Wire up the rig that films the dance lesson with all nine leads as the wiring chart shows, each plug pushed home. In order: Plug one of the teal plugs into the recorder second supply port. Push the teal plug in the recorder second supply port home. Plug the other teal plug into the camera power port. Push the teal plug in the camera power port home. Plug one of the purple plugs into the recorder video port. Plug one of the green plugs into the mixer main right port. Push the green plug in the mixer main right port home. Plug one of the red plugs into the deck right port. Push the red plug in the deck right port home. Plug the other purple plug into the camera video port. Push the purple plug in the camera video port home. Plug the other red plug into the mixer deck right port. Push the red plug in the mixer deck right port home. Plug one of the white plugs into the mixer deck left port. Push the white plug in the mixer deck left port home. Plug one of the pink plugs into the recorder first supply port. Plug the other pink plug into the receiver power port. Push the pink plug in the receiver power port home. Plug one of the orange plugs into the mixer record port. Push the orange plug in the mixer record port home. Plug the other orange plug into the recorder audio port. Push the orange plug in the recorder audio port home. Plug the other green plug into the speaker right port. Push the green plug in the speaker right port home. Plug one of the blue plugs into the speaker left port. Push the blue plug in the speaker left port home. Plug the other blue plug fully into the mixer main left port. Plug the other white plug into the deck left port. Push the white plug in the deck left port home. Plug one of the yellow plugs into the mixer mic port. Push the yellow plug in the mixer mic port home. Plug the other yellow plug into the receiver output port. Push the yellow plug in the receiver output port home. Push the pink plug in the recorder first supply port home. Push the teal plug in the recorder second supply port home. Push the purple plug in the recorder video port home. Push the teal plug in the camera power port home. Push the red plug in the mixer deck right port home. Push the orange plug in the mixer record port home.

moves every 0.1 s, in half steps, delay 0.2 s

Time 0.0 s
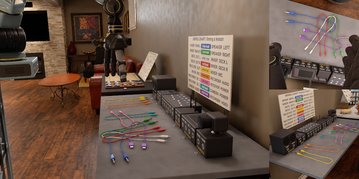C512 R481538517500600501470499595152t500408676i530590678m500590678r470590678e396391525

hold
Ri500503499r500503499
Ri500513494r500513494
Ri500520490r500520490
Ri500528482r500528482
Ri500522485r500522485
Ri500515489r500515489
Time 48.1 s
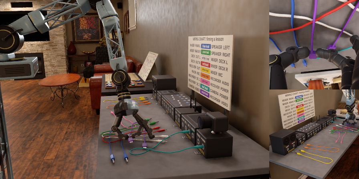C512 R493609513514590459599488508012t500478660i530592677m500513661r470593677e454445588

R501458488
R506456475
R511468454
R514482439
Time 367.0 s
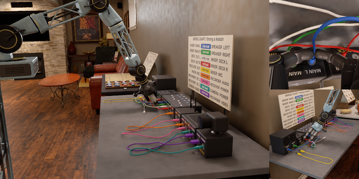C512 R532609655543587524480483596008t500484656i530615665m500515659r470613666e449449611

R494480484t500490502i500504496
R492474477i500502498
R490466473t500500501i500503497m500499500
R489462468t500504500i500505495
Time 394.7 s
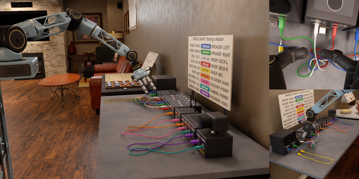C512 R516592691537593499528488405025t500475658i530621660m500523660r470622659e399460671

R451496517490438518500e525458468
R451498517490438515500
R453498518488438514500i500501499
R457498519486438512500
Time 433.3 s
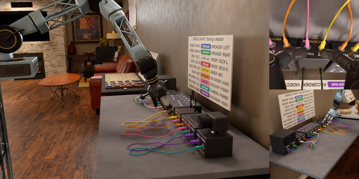C512 R541593560541590512481495598026t500474658i530622659m500523660r470625657e452444597

R504488393500506500500
R504486400
R502484411500504500500
R501484425
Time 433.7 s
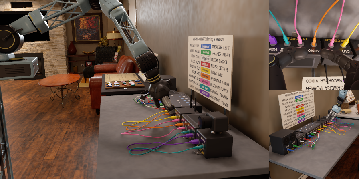C512 R542589537541590511485495599026t500474658i530622659m500523660r470625657e455445584

R501484442500502500500
R500490461
R500496483
hold
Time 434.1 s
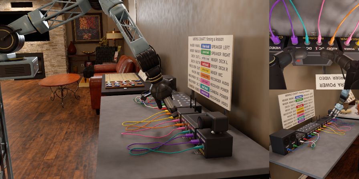C512 R542586522541590511487494599026t500474658i530622659m500523660r470625657e456445577

hold
Rm500501501
Rt500493508m500508508
Rt500474519m500528518
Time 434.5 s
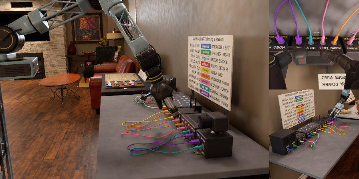C512 R542586521541590511487494599026t500474658i530622659m500524660r470625657e456445577

Rt500449520m500551519
Rt500444512m500557510
Rt500460502
Rt500478497m500520497
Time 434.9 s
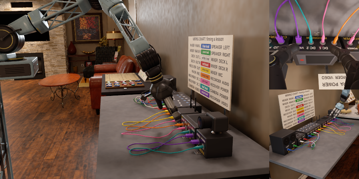C512 R542586521541590511487494599115t500432680i530622659m500571681r470625657e456445577

Rt500489497
Rt500494498
Rt500499499i500503498m500499500
Rt500504499m500495499
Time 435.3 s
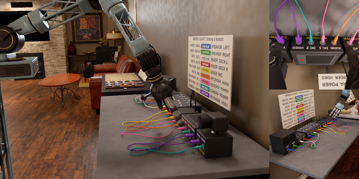C512 R542586521541590511487494599152t500408677i530622659m500590678r470625657e456445577

Rt500507499m500492499
Rt500509499m500490499
Rt500510500m500490500
Rt500510500m500490500
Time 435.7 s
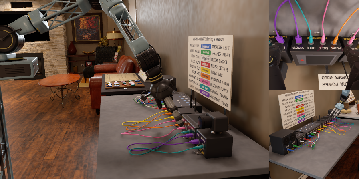C512 R542586521541590511487494599143t500416676i530624657m500582678r470625657e456445577

Rt500508500m500489500
Rt500506500m500489500
Rt500506499m500489500
Rt500506499m500489500
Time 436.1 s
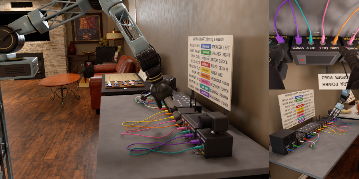C512 R542586521541590511487494599119t500426676i530625657m500569678r470625657e456445577

Rt500507499m500488500
Rt500508500m500488500
Rt500509500m500488500
Rt500509500m500488500
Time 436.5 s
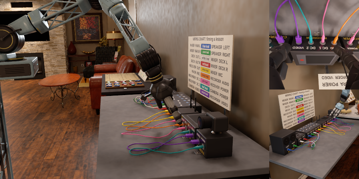C512 R542586521541590511487494599099t500433676i530625657m500555678r470625657e456445577

Rt500509500m500488500
Rt500509500m500488500
Rt500510500m500488500
Rt500510500m500488500
